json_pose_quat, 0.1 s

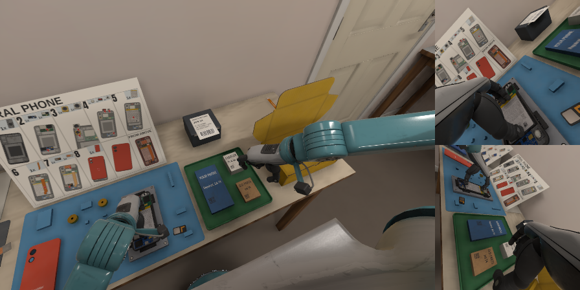R 335 -240 108, 0 -3 -100, 82 58 -2, 40, tips 15 9 115, 15 84 116, 6 43 74. L 366 102 34, 0 0 -100, -100 -1 0, 61, tips 15 -9 124, 21 -83 126, 4 -86 126. Base. Head -23 52. Camera 126 -29 587, 57 -24 -78, -39 -92 0
{"right": {"position": [0.335, -0.240, 0.108], "rotation": [0.005, 0.459, 0.888, -0.014], "gripper": 0.040, "thumb": [0.015, 0.009, 0.115], "index": [0.015, 0.084, 0.116], "middle": [0.006, 0.043, 0.074]}, "left": {"position": [0.366, 0.102, 0.034], "rotation": [0.001, 0.711, -0.703, -0.002], "gripper": 0.061, "thumb": [0.015, -0.009, 0.124], "index": [0.021, -0.083, 0.126], "middle": [0.004, -0.086, 0.126]}, "base": [0.000, 0.000, 0.000], "head": [-0.400, 0.900]}

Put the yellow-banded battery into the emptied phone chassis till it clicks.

{"right": {"index": [0.015, 0.085, 0.116], "middle": [0.006, 0.044, 0.074]}, "left": {"position": [0.366, 0.102, 0.027], "rotation": [0.001, 0.711, -0.703, -0.003], "gripper": 0.046, "thumb": [0.016, -0.017, 0.124], "index": [0.021, -0.078, 0.125], "middle": [0.004, -0.083, 0.125]}}
